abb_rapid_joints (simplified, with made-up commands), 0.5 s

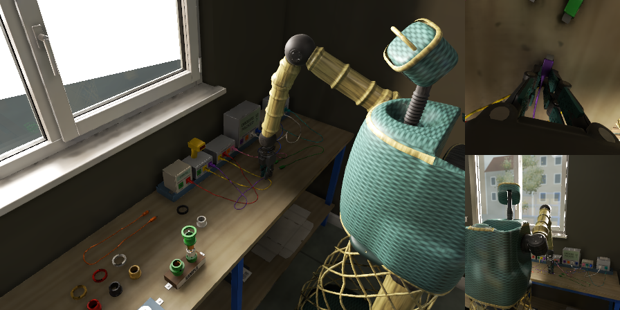R joints 122 -15 3 111 10 -10 100, 638 -118 22, 0 -7 -100, -99 11 -1, 16. Torso joints 786. Camera -107 1064 1162, 51 -62 -59, -77 -64 1
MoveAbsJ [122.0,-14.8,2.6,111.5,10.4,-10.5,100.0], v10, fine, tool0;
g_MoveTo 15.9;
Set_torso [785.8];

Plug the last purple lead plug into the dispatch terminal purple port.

MoveAbsJ [128.3,-14.6,3.8,114.2,8.2,-14.4,96.2], v150, fine, tool0;
g_MoveTo 8.4;
